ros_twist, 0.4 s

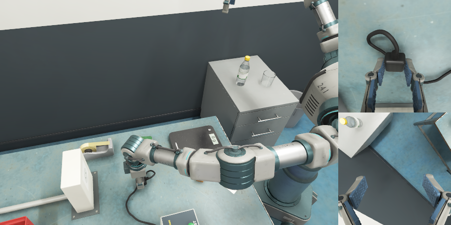R 553 -270 1196, 0 0 -100, 0 100 0, 96. L 604 477 799, 0 -2 -100, -60 80 -1, 35. Base. Camera 317 835 1650, 29 -63 -72, -90 -44 2

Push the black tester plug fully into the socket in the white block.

right_twist: {linear: {x: 0.000, y: 0.000, z: 0.000}, angular: {x: 0.00, y: 0.00, z: 0.00}}
right_gripper: {position: 0.096}
left_twist: {linear: {x: 0.010, y: 0.007, z: 0.074}, angular: {x: 0.22, y: -0.18, z: -0.78}}
left_gripper: {position: 0.026}
cmd_vel: {linear: {x: 0.000, y: 0.000}, angular: {z: 0.000}}
